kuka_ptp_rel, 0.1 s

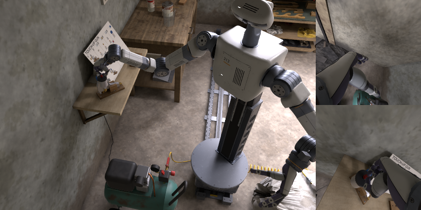R joints 29 38 18 88 -2 -96 35, 524 -635 231, 3 -6 -100, 41 -91 6, 0, tips 17 36 106, 19 54 108, 6 43 74, -10 40 66, -21 39 60. L joints -4 56 33 125 -118 82 -73, 492 411 352, 61 -64 -47, -45 -76 46, 96, tips 15 12 123, 21 -106 124, 4 -106 125, -13 -107 122, -28 -104 102. Torso joints 811. Base. Camera 984 483 1215, -42 -53 -74, -76 65 -3

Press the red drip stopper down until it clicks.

R: PTP_REL {A1 -0.02, A2 0.00, A3 0.02, A4 0.06, A5 0.00, A6 -0.03, A7 0.00}
R: GRIP(0.3)
R: SET_thumb({thumb_x -0.6, thumb_y 1.6, thumb_z 0.1})
L: PTP_REL {A1 -0.04, A2 -0.03, A3 0.07, A4 0.01, A5 0.02, A6 0.02, A7 -0.03}
